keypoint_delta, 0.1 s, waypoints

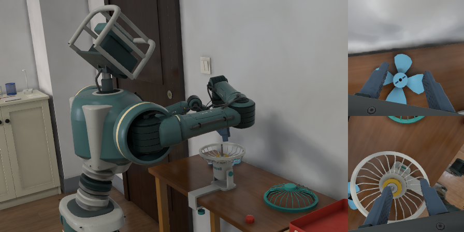R 173 483 1528, 11 99 -2, -27 1 -96, 46. L 191 568 1824, 60 79 11, 18 0 -98, 56. Base. Camera 717, -2 25 97, 100 7 0

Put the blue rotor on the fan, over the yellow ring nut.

R500525407504490521576490531 L500515501499500498501500498 B501500500
